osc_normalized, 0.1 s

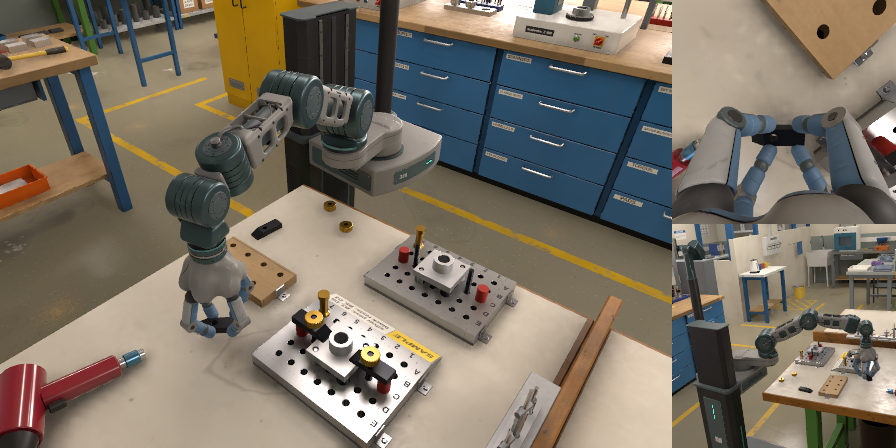R 277 -654 49, 0 -1 -100, 100 8 0, 36, tips 0 -27 155, 27 0 155, 0 27 156, -27 0 156. Base. Camera 838 -917 703, -57 56 -60, 70 72 0

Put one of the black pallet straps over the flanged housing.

[0.038, 0.055, 0.146, -0.001, -0.001, -0.053, 0.74, 0.000, 0.000, 0.000, 0.000, 0.000, 0.000, 0.000, 0.000, 0.000, 0.000, 0.000, 0.000, 0.000, 0.000, 0.000]
